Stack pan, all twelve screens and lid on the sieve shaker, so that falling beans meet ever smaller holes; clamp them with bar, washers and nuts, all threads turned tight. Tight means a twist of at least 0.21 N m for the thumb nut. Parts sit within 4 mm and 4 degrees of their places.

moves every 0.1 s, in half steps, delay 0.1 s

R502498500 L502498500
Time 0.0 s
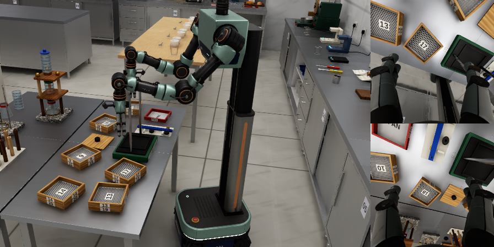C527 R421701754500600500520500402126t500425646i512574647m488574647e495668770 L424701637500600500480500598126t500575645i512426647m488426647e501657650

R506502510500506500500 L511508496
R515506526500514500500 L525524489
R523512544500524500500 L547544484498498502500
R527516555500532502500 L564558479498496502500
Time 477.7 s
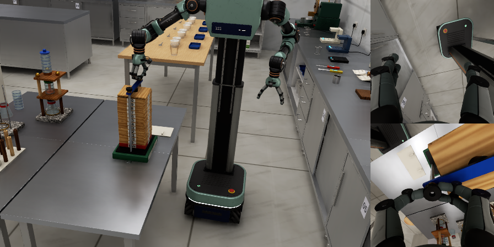C527 R438668718500600500459500409020t500479628i512518630m488516630e444622795 L634705754500600500411500546126t500575645i512426647m488426647e670621820

R505496497500380500500
R504496499500378500500
R504496499500382500500
R504496499500380500500
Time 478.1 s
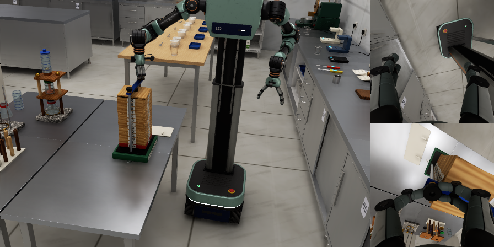C527 R438668718500600500543500409020t500479628i512517630m488516630e444622795 L634705754500600500411500546126t500575645i512426647m488426647e670621820

R504496499500380500500
R504496499500380500500
R504496499500380500500
R504496499500378500500
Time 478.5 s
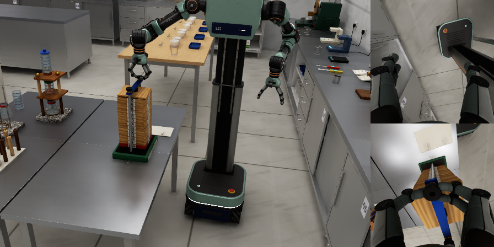C527 R438668718500600500597500475020t500479628i512518630m488516630e444622795 L634705754500600500411500546126t500575645i512426647m488426647e670621820

R504496501500382500500
R502496500500382500500
R502496500500382500500
R502496500500382500500
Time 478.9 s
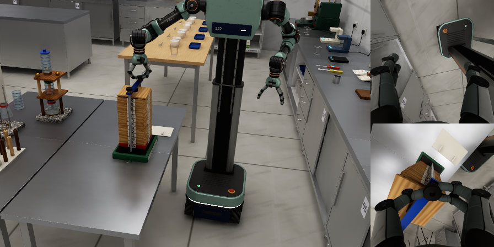C527 R438668718500600500582500557020t500480628i512518630m488516630e444622795 L634705754500600500411500546126t500575645i512426647m488426647e670621820

R502496500500388500500
R502496500500428500500
R502496498500472500500
hold
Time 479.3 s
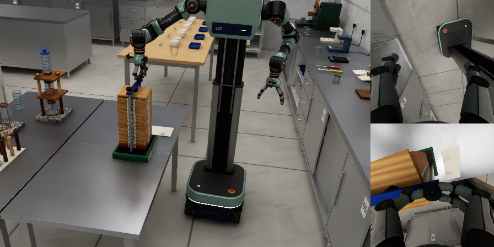C527 R438667718500600500532499595020t500480628i512518630m488516630e444622795 L635705754500600500411500546126t500575645i512426647m488426647e670621820

hold
Rt500510495i500492496m500492496
Rt500503499i500497499m500497499
R502496500500506500500t500499500i500501500m500501500
R502496500500518500500t500498500i500502500m500502500
R502498500500554502500t500497500i500503500m500503500
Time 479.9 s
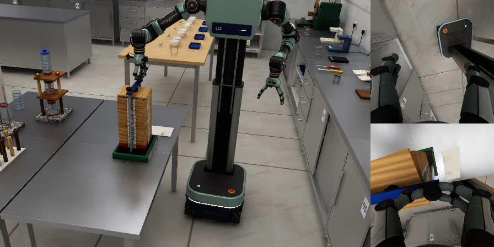C527 R438667718501600500533499594023t500479629i512519631m488518631e444622795 L635705754500600500411500546126t500575645i512426647m488426647e670621820

R502498500500590502500t500496500i500504499m500503499
R502498500500606500500t500489502i500512500m500513500
R502498500500610500500t500491501m500512500
R502498500500612500500i500508500m500509500
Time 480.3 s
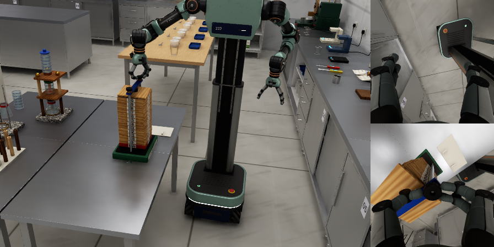C527 R438667717500600500577500564033t500474629i512524630m488522630e444622795 L635705754500600500411500546126t500575645i512426647m488426647e670621820

R500498500500604500500i500503500
R499500487500576500500m500501500
R496502472500542502500
R495504458500522502500
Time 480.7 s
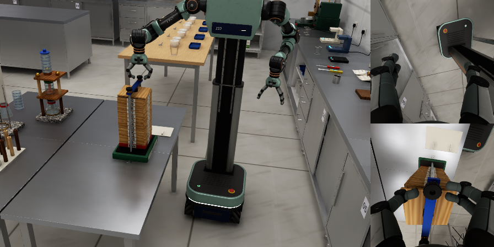C527 R438667716500600500600500498047t500467630i512532631m488531630e445624794 L635705754500600500411500546126t500575645i512426647m488426647e670621820

R493504449499516504500
R492508445499510504500
R494512445499506504500
R493514447
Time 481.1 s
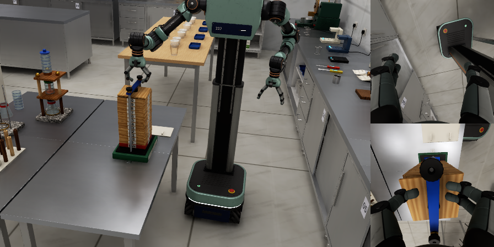C527 R436669706498600500599502485047t500467630i512532631m488531630e453632781 L635705753500600500411500546126t500575645i512426647m488426647e670621820

R495514450499500504500
R495514458
R497514467
R500508484500500502500
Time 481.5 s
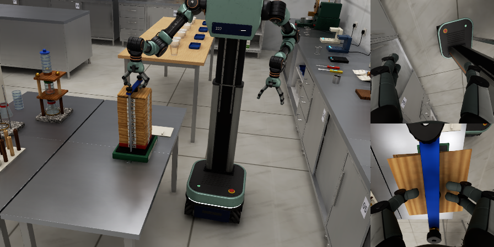C527 R435672695497600500599503484047t500467630i512532631m488531630e460634768 L635705753500600500411500546126t500575645i512426647m488426647e670621820

hold
hold
hold
hold
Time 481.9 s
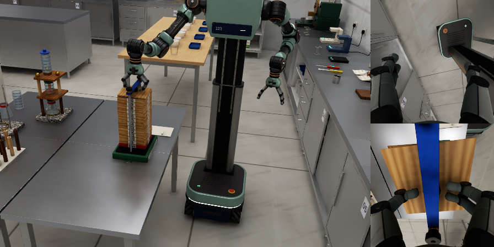C527 R434674693496600500599504484047t500467630i512532631m488531630e462635766 L635705753500600500411500546126t500575645i512426647m488426647e670621820

hold
R502500500
R502504502t500504499i500496499m500496499
R502508502t500502500i500497500m500497500
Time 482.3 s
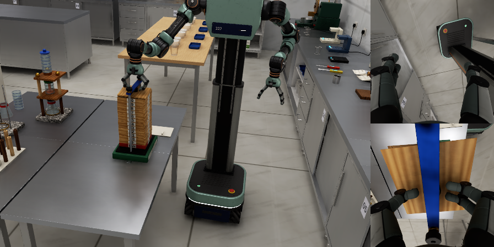C527 R434674693496600500599504484047t500467630i512532631m488531630e462635766 L635705753500600500411500546126t500575645i512426647m488426647e670621820

R501510504500500502500t500503499i500497499m500497499
Rt500510497i500491498m500491498
R502500502t500504499i500498500m500498500
Rt500499501i500501501m500501501
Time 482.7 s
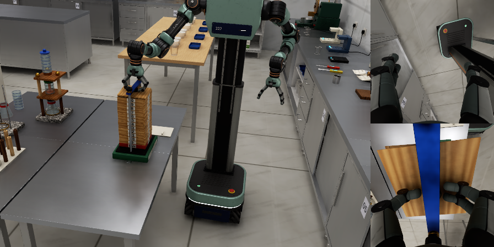C527 R434676693495600500599505484034t500474628i512525629m488525629e462636766 L635705753500600500411500546126t500575645i512426647m488426647e670621820

hold
Rt500501501i500496501m500496501
Rt500504500i500495500m500496500
Rt500505500i500495500m500495500
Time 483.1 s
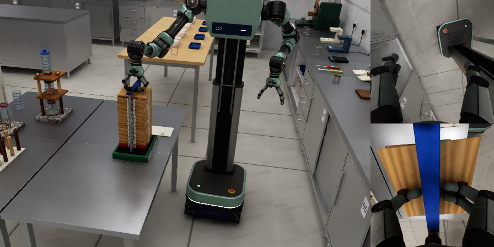C527 R434676693495600500599505484036t500473629i512526631m488525631e462635766 L635705753500600500411500546126t500575645i512426647m488426647e670621820

Rt500504500i500495500m500495500
Rt500500501i500495500m500495500
Rt500497500i500495500m500495500
Ri500499500m500495500
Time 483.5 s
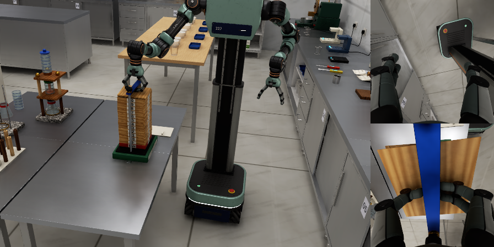C527 R434676693495600500599505484027t500476630i512520631m488520630e462635766 L635705753500600500411500546126t500575645i512426647m488426647e670621820

Rt500501500m500499500
Rt500505499i500498499m500499499
Rt500507498i500496498m500497498
Rm500497498
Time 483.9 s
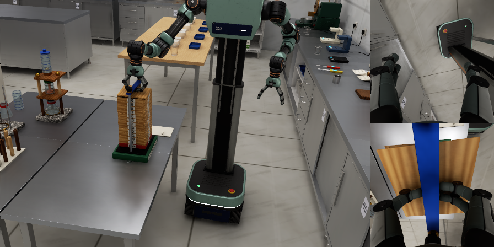C527 R434676693495600500599505484026t500476630i512519631m488518631e462636766 L635705753500600500411500546126t500575645i512426647m488426647e670621820

Ri500496498m500496498
hold
Rt500506498i500494498m500494498
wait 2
Rt500508496i500492497m500493497
R502498502500502500500t500509496m500492497
R501498504500504500500t500510496i500491497
R501498504500506500500
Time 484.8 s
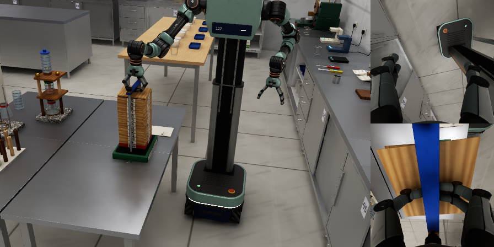C527 R434676693495600500599505484025t500477629i512519631m488518631e462635766 L635705753500600500411500546126t500575645i512426647m488426647e670621820

R501498504500506500500i500491496m500491496
R501496504500506500500t500510495
R501498504500506500500t500511495
Ri500490495m500490495
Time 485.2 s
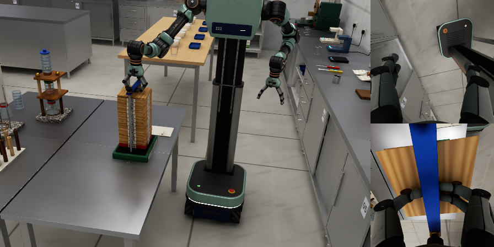C527 R434676693496600500598504480024t500477630i512518631m488518631e462635766 L635705753500600500411500546126t500575645i512426647m488426647e670621820

R502498502498500498500
R502498502499500496500
R500500502
R502500502501500496500
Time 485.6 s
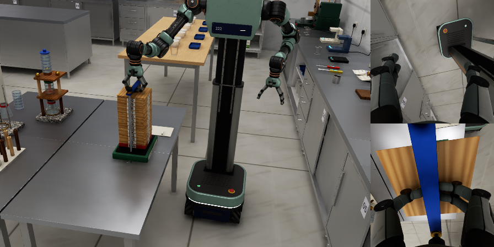C527 R434676693498600500598502478024t500477630i512518631m488518631e461635767 L635705753500600500411500546126t500575645i512426647m488426647e670621820

R502500502
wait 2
Rt500508496i500492497m500493497
Rt500503499i500497499m500497499
Rt500499500i500501500m500501500
Rt500498500i500502500m500502500
Rt500497500i500504500m500504500
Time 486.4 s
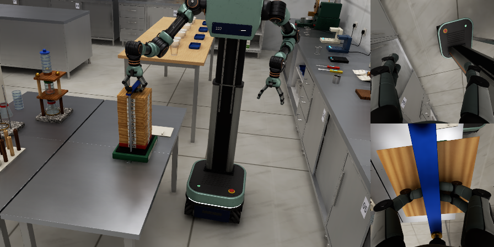C527 R434677693500600500598500478026t500476630i512519631m488518631e461635766 L635705753500600500411500546126t500575645i512426647m488426647e670621820

R502494500t500496500i500505500m500505500
R500484492500496500500t500490501i500512500m500512500
R498470481500492500500t500493501
R495464468500492500500i500507499
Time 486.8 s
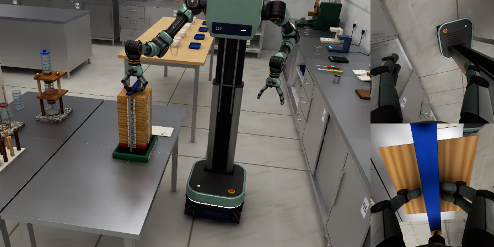C527 R434675692500600500598500480041t500469630i512527631m488526631e461634765 L635705753500600500411500546126t500575645i512426647m488426647e670621820

R493464458500494500500
R493468449t500500499
R493474447t500501499
R494482445
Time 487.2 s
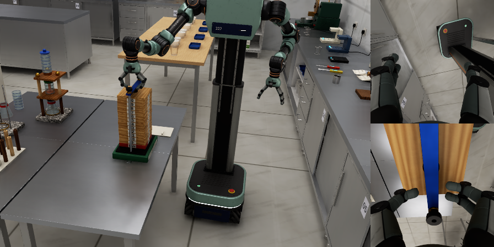C527 R432668682500600500599500484048t500467630i512532630m488532631e463629754 L635705753500600500411500546126t500575645i512426647m488426647e670621820

R492488445
R492494451
R494496462
R498498481
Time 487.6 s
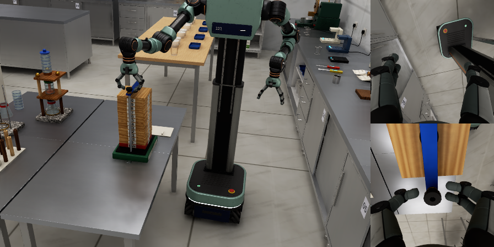C527 R431666671500600501599500484047t500467630i512532630m488532631e466621742 L635705753500600500411500546126t500575645i512426647m488426647e670621820

hold
hold
hold
hold
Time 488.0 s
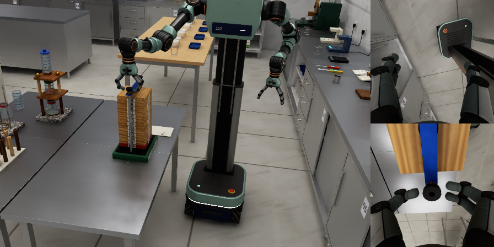C527 R431666669500600500599500484047t500467630i512532630m488532631e467618739 L635705753500600500411500546126t500575645i512426647m488426647e670621820

R500498500498498500500t500503499i500496500m500497499
Rt500504499i500495500m500496499
Rt500503500m500495500
R502496502500494500500t500502500i500499500m500499500
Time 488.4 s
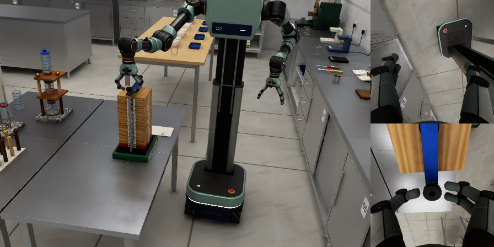C527 R430666669500600500599500485042t500470629i512528630m488529630e467618739 L635705753500600500411500546126t500575645i512426647m488426647e670621820

R501496504500460500500t500506499i500498499m500497499
R502498502500424502500t500501500i500499500m500499500
R502498502500406502500t500504499i500496499m500495499
R503498503500404500500t500500501i500499501m500499501
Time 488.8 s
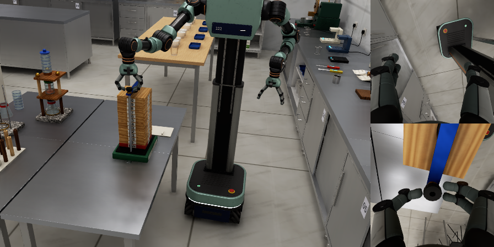C527 R430666669500600500598500521036t500473629i512526630m488527630e467618739 L635705753500600500411500546126t500575645i512426647m488426647e670621820

R503498503500402500500t500502499i500498499m500498499
R502498502500408500500t500499501i500501501m500501501
R502498502500442500500
R502498502500478500500
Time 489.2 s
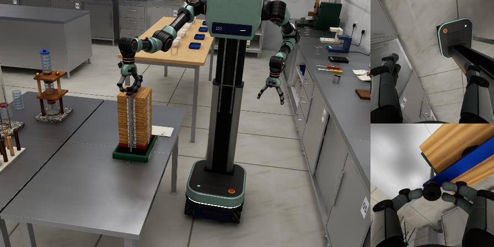C527 R431666669500600500564500577034t500474629i512525630m488525630e467619739 L635705753500600500411500546126t500575645i512426647m488426647e670621820

R502498502500496500500
hold
Rt500505500i500496500m500495500
Ri500495500
Rt500505500i500495500m500495500
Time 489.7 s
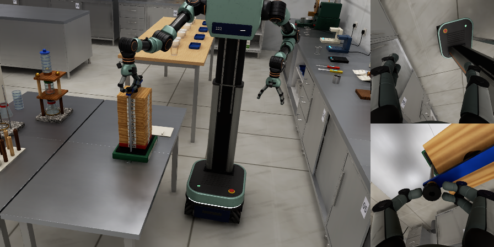C527 R431666669500600500560500580034t500474630i512525631m488525631e467618739 L635705753500600500411500546126t500575645i512426647m488426647e670621820

Rt500498500i500495500m500495500
R501498504500502500500i500495500m500495500
Ri500495500m500495500
R502496502500508502500i500501500m500497500
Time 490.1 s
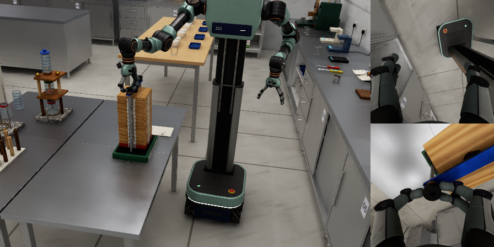C527 R431666669500600500561500579026t500476630i512520631m488519631e467618739 L635705753500600500411500546126t500575645i512426647m488426647e670621820

R500498500500548502500t500505498i500498498m500497498
R500498500500590500500t500509496i500495496m500495496
R500498500500610498500i500494497
R502496502498614500500t500508497i500493498m500494497
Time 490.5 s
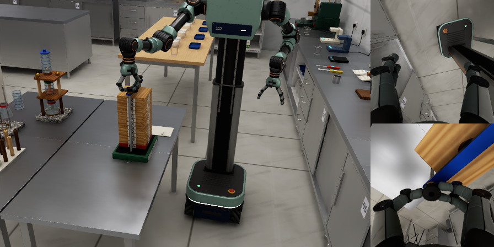C527 R431667669500600500584500555023t500477629i512518630m488517630e467619739 L635705753500600500411500546126t500575645i512426647m488426647e670621820

R502496502498616502500
R502496502500618500500m500494498
R502496502500614498500
R502498502500616500500
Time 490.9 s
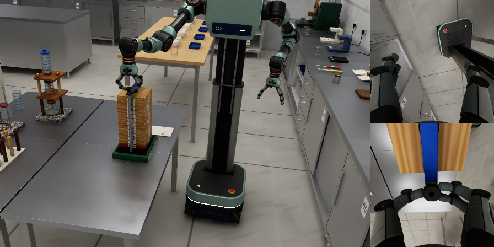C527 R431667669500600500597500475022t500478629i512518630m488516630e467619739 L635705753500600500411500546126t500575645i512426647m488426647e670621820

R502498502500616500500
R501498504500616500500i500493497
R501498504500614500500
R501498504500616500500
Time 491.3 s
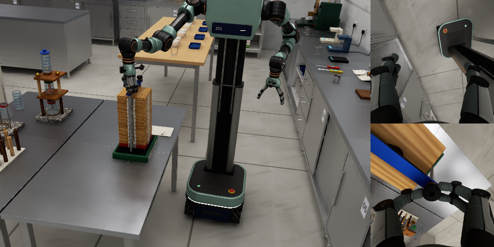C527 R431667669500600500546500411022t500478629i512518630m488516630e467618739 L635705753500600500411500546126t500575645i512426647m488426647e670621820

R503496503500616500500t500508497m500493497
R503498503498618500500t500509496i500492496m500492496
R503498503498616500500t500510495i500491496
R503496503500614500500
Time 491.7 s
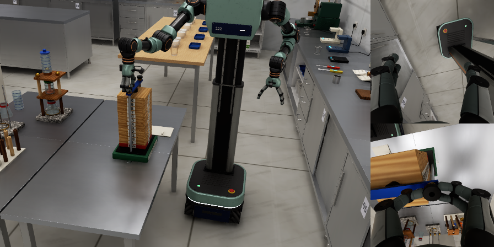C527 R430667669500600500464500407022t500478629i512518630m488516630e467618739 L634705753500600500411500546126t500575645i512426647m488426647e670621820

R503496503500616500500
R503498503500618500500t500509496
R503496503500616500500
R503496503500616500500
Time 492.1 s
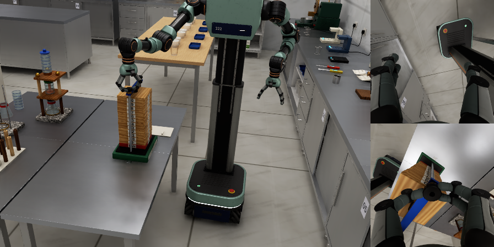C527 R430667669500600500407500464022t500478629i512518630m488516630e467619740 L634705753500600500411500546126t500575645i512426647m488426647e670621820

R503498503500616500500
R503498503500616500500
R503496503500618500500
R504496501500618500500
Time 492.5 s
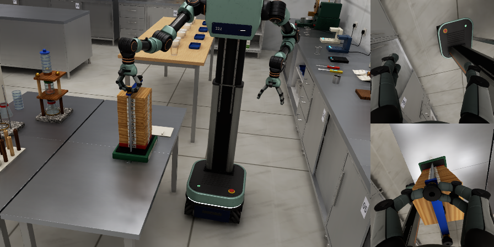C527 R430667669500600500411500545022t500478629i512518630m488516630e467619740 L634705753500600500411500546126t500575645i512426647m488426647e670621820

R504498501500618500500
R503498503500616500500
R502498502500614500500
R502498500500608500500
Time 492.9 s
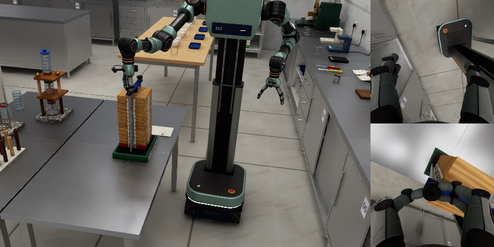C527 R431667669500600500475500597022t500478629i512518630m488516630e467619740 L634705753500600500411500546126t500575645i512426647m488426647e670621820

R502496500500568502500t500508496i500492496m500493497
R502496502500528502500t500506497i500493497m500494498
Rt500507497
Rt500507497
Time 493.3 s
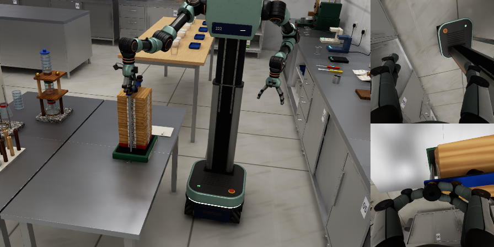C527 R431667669500600500526500596022t500478629i512518630m488516630e467619740 L635705753500600500411500546126t500575645i512426647m488426647e670621820

Rt500505498i500495498m500496498
Rt500502499i500498499m500498499
Rt500499500i500501500m500501500
R502498500500498498500t500498500i500502500m500502500
R502498500500490498500t500497500i500503500m500503500
R502498502500452500500t500496500i500504500m500504500
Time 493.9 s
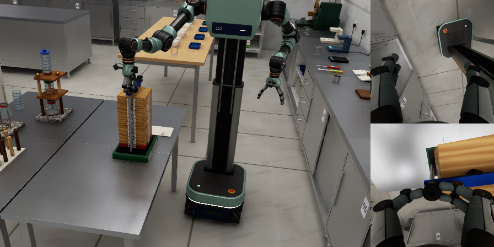C527 R431667669501600500525500597026t500476629i512520631m488518631e467618739 L635705753500600500411500546126t500575645i512426647m488426647e670621820

R502498502500412502500t500496500i500506500m500508500
R500498502500390500500t500498500
R500498502500384500500i500503500m500504500
R499498504500384500500
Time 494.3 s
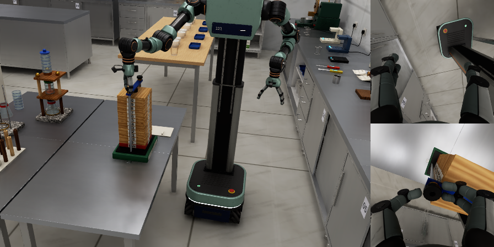C527 R431667669500600500463500593036t500472629i512525631m488525631e467618739 L635705753500600500411500546126t500575645i512426647m488426647e670621820

R501498504500384500500t500501501
R502498502500384500500
R502498502500386500500t500501500
R502498502500384500500
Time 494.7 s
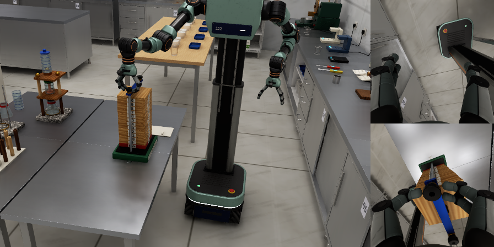C527 R430667669500600500406500535035t500473630i512526631m488526631e467618739 L635705753500600500411500546126t500575645i512426647m488426647e670621820

R502496502498382500500
R502498502498382500500
R502498502500384500500
R502498502500384500500
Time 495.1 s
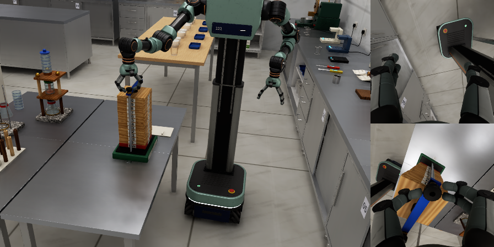C527 R430667669500600500412500452035t500474629i512526631m488526631e467619740 L635705753500600500411500546126t500575645i512426647m488426647e670621820

R502496502500384500500
R500498502500384500500
R500498502500386500500
R502498502500384500500
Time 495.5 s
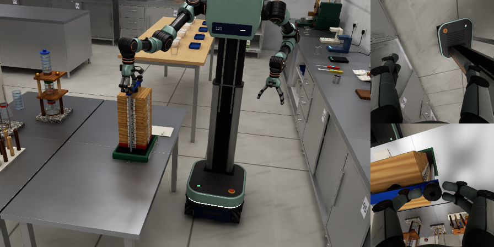C527 R430667669500600500476500403035t500474629i512526631m488526631e467618739 L635705753500600500411500546126t500575645i512426647m488426647e670621820

R502496502500382500500
R502498502500382500500
R502498502500384500500
R502498502500384500500
